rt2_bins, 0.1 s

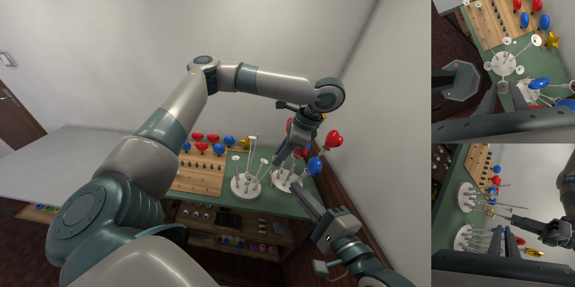R 500 86 240, 52 84 -12, 6 10 99, 9. L 551 184 272, -2 21 -98, 93 36 6, 36. Base. Head 46 38. Camera 115 63 650, 54 57 -62, 72 -69 0

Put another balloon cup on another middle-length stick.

0 128 128 128 128 128 128 236 128 129 124 128 128 128 187 128 128 128 128 128
